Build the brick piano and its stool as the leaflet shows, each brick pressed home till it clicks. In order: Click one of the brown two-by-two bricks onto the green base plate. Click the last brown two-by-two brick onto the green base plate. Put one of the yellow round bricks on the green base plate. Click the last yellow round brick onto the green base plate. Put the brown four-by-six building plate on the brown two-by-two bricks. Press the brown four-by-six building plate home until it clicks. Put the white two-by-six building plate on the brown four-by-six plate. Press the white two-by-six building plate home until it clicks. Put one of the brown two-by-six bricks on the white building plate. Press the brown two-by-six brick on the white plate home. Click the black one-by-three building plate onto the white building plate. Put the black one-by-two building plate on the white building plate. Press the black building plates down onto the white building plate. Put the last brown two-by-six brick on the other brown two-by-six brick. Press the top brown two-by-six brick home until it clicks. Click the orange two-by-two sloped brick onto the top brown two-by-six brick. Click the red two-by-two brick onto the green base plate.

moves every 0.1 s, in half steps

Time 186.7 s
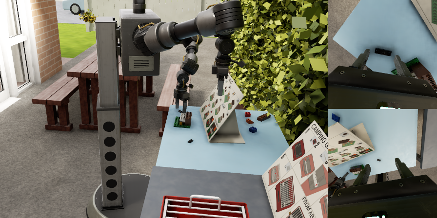C523 R568622588500600500487500401070e558532532 L532696698500600500551500414070e549596750

L500516500
hold
hold
hold
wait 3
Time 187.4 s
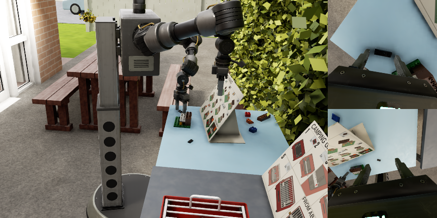C523 R568622588500600500487500401070e558532532 L532697698500600500551500414070e548597750

L500500500500498500460
L500500500500498500460
L500500500500500500460
L500500500500500500460
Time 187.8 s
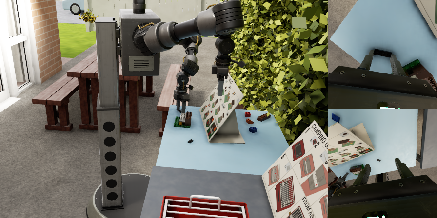C523 R568622588500600500487500401070e558532532 L532697698500600500551500414040e548597750

L500500500500500500490
L500502500500500500490
L500502500500500500490
L500502500500500500490
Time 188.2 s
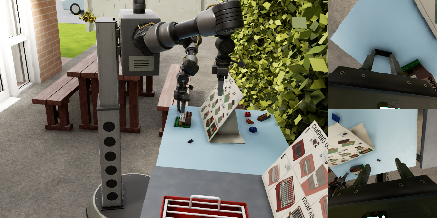C523 R568622588500600500487500401070e558532532 L532697698500600500551500414040e548597749

hold
hold
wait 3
L500502500498500499530
Le503494499
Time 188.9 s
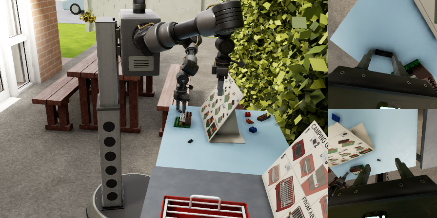C523 R568622588500600500487500401070e558532532 L532697698500600500551500414061e548597750

L500502500500500500500
hold
hold
hold
hold
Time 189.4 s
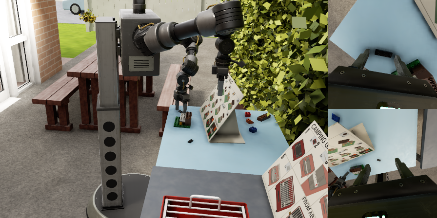C523 R568622588500600500487500401070e558532532 L532698698500600500551500414070e549596749

L499480502
L500458500
L500444500
L498444499
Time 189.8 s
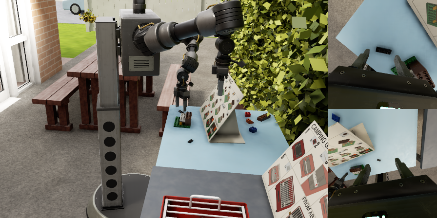C523 R568622588500600500487500401070e558532532 L532691698500600500551500414070e550592749

L498448499
L500458500
L502476501
L500490500
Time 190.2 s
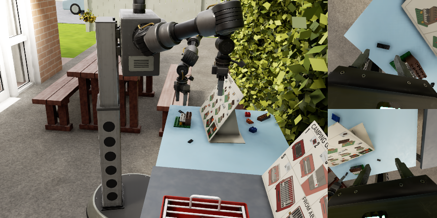C523 R568622588500600500487500401070e558532532 L532683698500600500551500414070e552585749

hold
hold
hold
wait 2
L500524500
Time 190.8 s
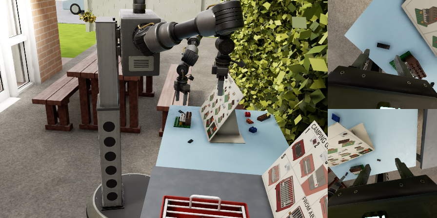C523 R568622588500600500487500401070e558532532 L532682698500600500551500414070e552585749

L501546498
L499560497
L501556498
L501550498
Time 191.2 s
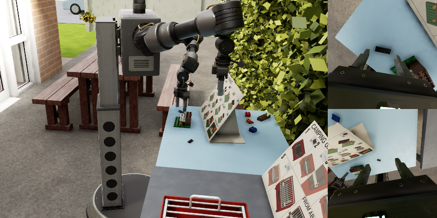C523 R568622588500600500487500401070e558532532 L532694698500600500551500414070e550593749

L500538500
L498522499
L500508500
hold
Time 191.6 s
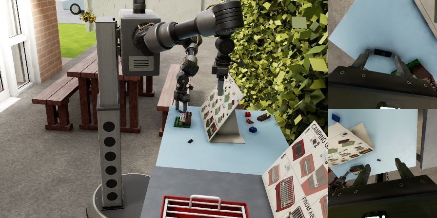C523 R568622588500600500487500401070e558532532 L532698698500600500551500414070e548598749

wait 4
L500500500500500500460
L500500500500500500460
L500500500500500500460
L498500499500500500460
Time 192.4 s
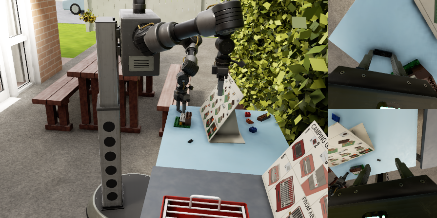C523 R568622588500600500487500401070e558532532 L532698698500600500551500414047e548598749

L498500499500500500460
L500500500500500500490
L500500500500500500490
L500500500500500500490
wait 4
L500472500
L500446496e519456491
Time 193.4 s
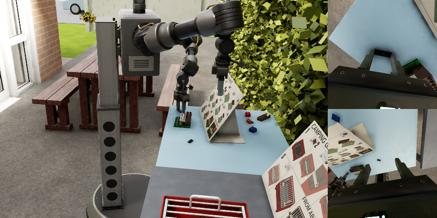C523 R568622588500600500487500401070e558532532 L532696698500600500551500414046e548597749

L501434483500508500500e529444476
L501440468500516500500
L500454452500522500500
L501464444500524500500
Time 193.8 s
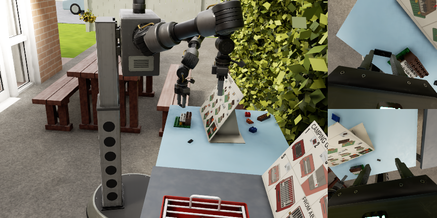C523 R568622588500600500487500401070e558532532 L532684692500600500544499410046e554587742

L501474439502526501500
L500478436502530501500
L501482430500534500500
L502482426500536500500
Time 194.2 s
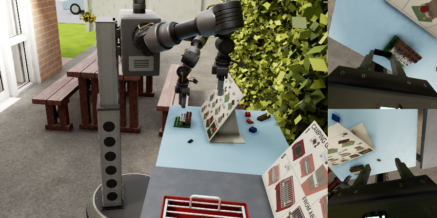C523 R568622588500600500487500401070e558532532 L533680679500600500525500403046e558584728

L503484420500538500500
L502484418500538500500
L500488426498536499500
L500492436498532499500e500488436
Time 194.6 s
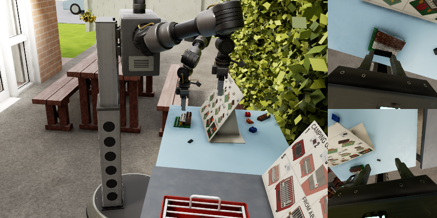C523 R568622588500600500487500401070e558532532 L533677664500600500499500400046e560582712

L500506452500524500500
L500520465500514500500
L500534480
L501536494
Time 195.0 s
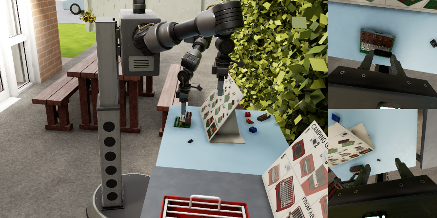C523 R568622588500600500487500401070e558532532 L533680656500600500487500401046e559584704

L501526498
L500510500
hold
hold
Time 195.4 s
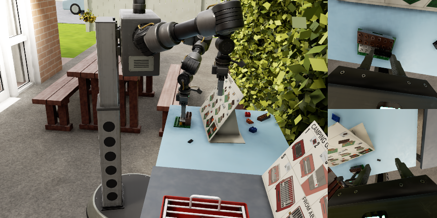C523 R568622588500600500487500401070e558532532 L533683656500600500487500401046e558587704

hold
hold
L499510502500502500500
L498518504
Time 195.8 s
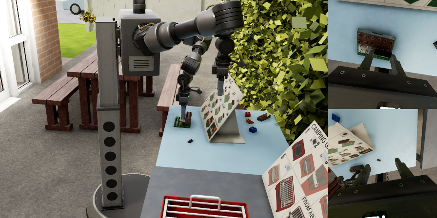C523 R568622588500600500487500401070e558532532 L533684656500600500487500401046e558587704

hold
L499506502
hold
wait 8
L502500501
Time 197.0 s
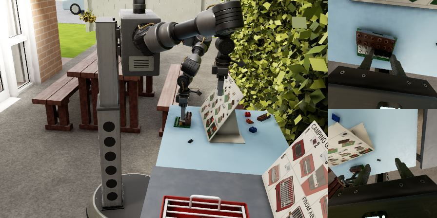C523 R568622588500600500487500401070e558532532 L533686656500600500486500401046e558589704

L503500499
L504502500500498500500
L503504499
L500504500
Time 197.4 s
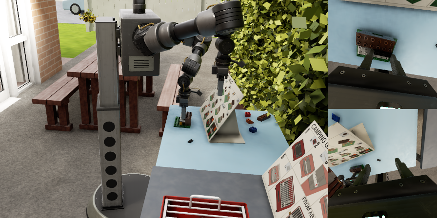C523 R568622588500600500487500401070e558532532 L534686656500600500487500401046e558589704

L500504500
L500504500
L499504502
L497506501
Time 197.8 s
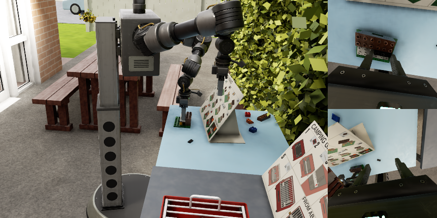C523 R568622588500600500487500401070e558532532 L534687656500600500487500401046e558590704

L498508499
L498510499
L498512499
L498510499
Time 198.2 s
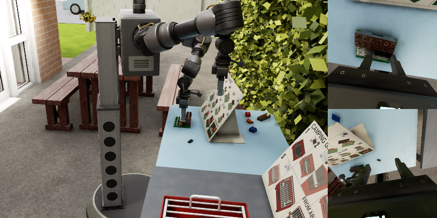C523 R568622588500600500487500401070e558532532 L534688656501600500487500401046e557590704

hold
L498504499
L498500499
hold
hold
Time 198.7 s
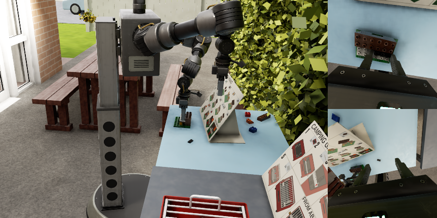C523 R568623588500600500487500401070e558532532 L534688656500600500487500401046e557590704

hold
L499500502
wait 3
L500500500500500500510
hold
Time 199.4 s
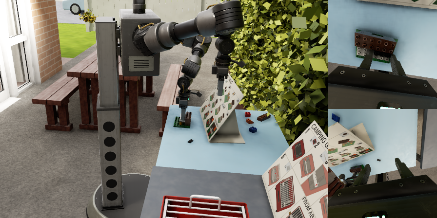C523 R568622588500600500487500401070e558532532 L533688656500600500487500401054e557590704

hold
hold
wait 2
R488530508500506500497 L501470503
R477564516500514500495 L500438509
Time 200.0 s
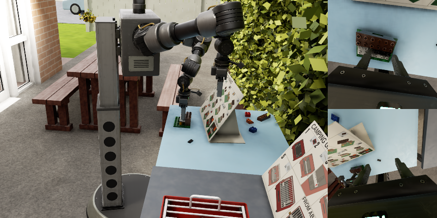C523 R567626589500600500484500401070e559533532 L534685656500600500487500401056e558589704

R465592524500518500500 L506420531
R461602528500520500494 L508422556
R455604532500520500500e551572552 L514426581e510424579
R454604534500522500497e550578560 L515428594
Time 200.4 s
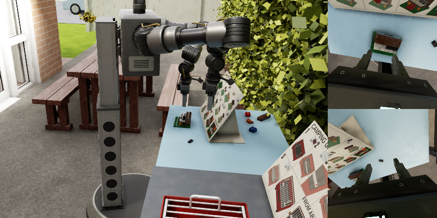C523 R559646594499600500471500404059e569546541 L536669668501600500487500401056e561576714

R454600534501526498500e544588564 L515432599
R451602535501528498500e538594561 L514432601
R449602534502528501500e531600567 L514432601
R449600534500526500496e522604567 L514430601
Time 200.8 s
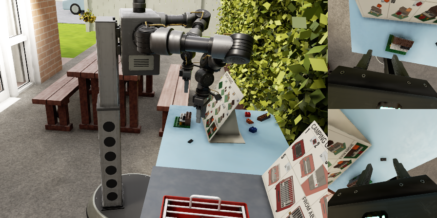C523 R550667601499600500453500412055e576564554 L538656688501600500487500401056e558561736

R450598534500526500500e512608567 L512432600
R451590535501524498500e501610551 L515430599
R457578527501518498500 L514434601
R469556521501512498500 L515430599
